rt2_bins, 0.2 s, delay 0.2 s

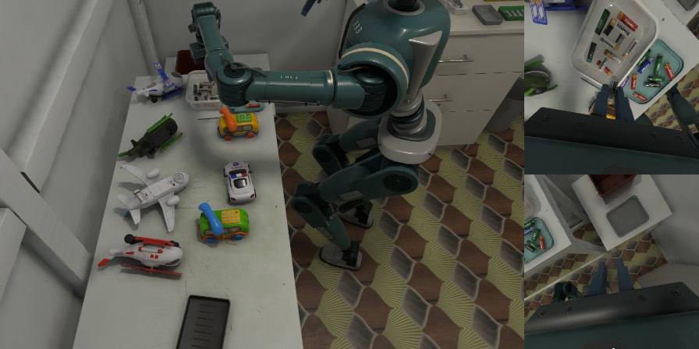R 370 -307 927, 43 8 -90, 17 -99 -1, 18. L 536 120 878, -1 -1 -100, -67 -74 1, 13. Base. Camera 7 968 1614, 24 -57 -79, -92 -39 0

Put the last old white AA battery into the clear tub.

0 128 128 128 128 128 128 211 146 115 112 129 128 109 234 128 128 128
